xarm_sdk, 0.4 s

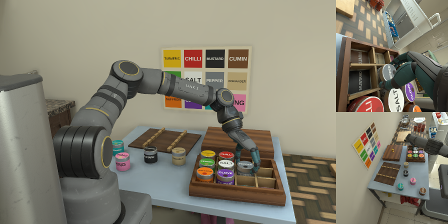R 407 -323 61, 0 1 -100, -65 -76 0, 53, tips 14 5 105, 18 71 106, 4 71 105. Base. Camera -365 -323 478, 91 29 -30, 29 -95 -3
arm.set_servo_cartesian([406.9, -323.1, 61.0, -179.9, 0.3, -40.9])
arm.set_gripper_position(559)
arm.move_thumb(14.1, 5.3, 104.9)
arm.move_index(18.0, 71.0, 105.7)
arm.move_middle(3.5, 70.9, 105.4)
base.move(0.0, 0.0, 0.0)

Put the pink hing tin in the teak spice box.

arm.set_servo_cartesian([404.9, -279.2, 92.6, -180.4, 0.4, -41.3])
arm.set_gripper_position(722)
arm.move_thumb(13.1, -1.3, 104.8)
arm.move_index(18.0, 79.7, 105.6)
arm.move_middle(3.6, 79.9, 105.4)
base.move(0.1, 0.0, 0.0)
